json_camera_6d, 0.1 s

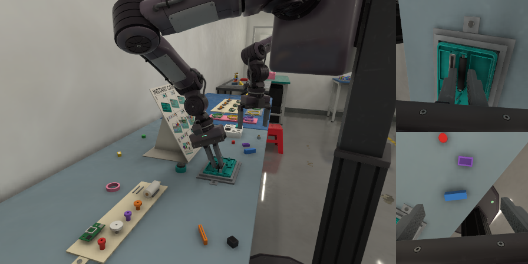R 226 -30 1012, -3 95 30, 93 -9 36, 110. L 64 104 828, 33 93 18, -89 25 37, 14. Base. Camera 391, 3 -95 -31
{"right": {"position": [0.226, -0.030, 1.012], "rotation": [-0.370, -0.292, 0.882, 0.929, -0.089, 0.360], "gripper": 0.110}, "left": {"position": [0.064, 0.104, 0.828], "rotation": [-0.299, 0.282, -0.912, -0.894, 0.250, 0.371], "gripper": 0.014}, "base": [0.000, 0.000, 0.000]}

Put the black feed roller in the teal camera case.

{"right": {"position": [0.226, -0.029, 1.011], "rotation": [-0.370, -0.291, 0.882, 0.929, -0.089, 0.360], "gripper": 0.110}, "left": {"position": [0.064, 0.103, 0.828], "rotation": [-0.299, 0.282, -0.912, -0.895, 0.249, 0.370], "gripper": 0.023}, "base": [0.000, 0.000, 0.000]}
